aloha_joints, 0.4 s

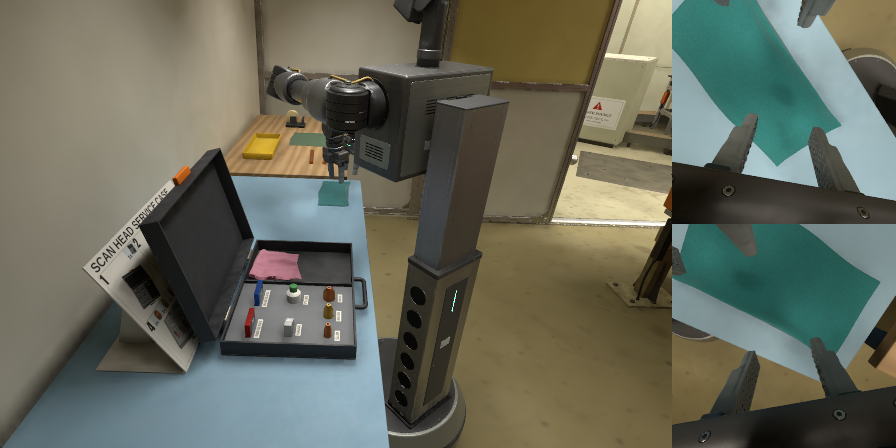R joints 88 21 -107 99 -67 -4 77, 503 -132 93, 0 10 -100, 100 0 0, 52. L joints 91 -3 -113 91 -61 0 94, 465 -30 91, 0 -9 -100, -100 0 0, 52. Torso joints 849. Base. Camera -720 915 697, 69 -55 -47, -61 -79 3
[1.587, -0.056, -1.978, 1.580, -1.070, 0.007, 1.637, 0.48, 1.528, 0.375, -1.869, 1.724, -1.172, -0.067, 1.336, 0.47, 0.849, 0.000, 0.000, 0.000]

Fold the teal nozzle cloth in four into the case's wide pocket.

[1.633, -0.063, -2.076, 1.390, -0.950, 0.228, 1.035, 0.48, 1.479, 0.373, -1.788, 1.839, -1.205, -0.199, 1.894, 0.47, 0.850, 0.000, 0.000, 0.000]
